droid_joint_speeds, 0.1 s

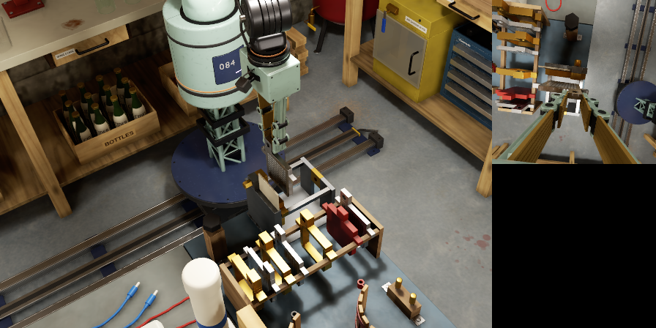R joints 16 31 104 0 44 74, 740 -204 270, 1 0 -100, -100 0 -1, 29. Torso joints 153. Base. Camera 1597 -715 1227, -62 31 -72, 52 85 -8

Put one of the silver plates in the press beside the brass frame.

[0.06, 0.12, 0.00, 0.00, -0.11, -0.06, 0.90, 0.000, 0.000, 0.000, 0.00]
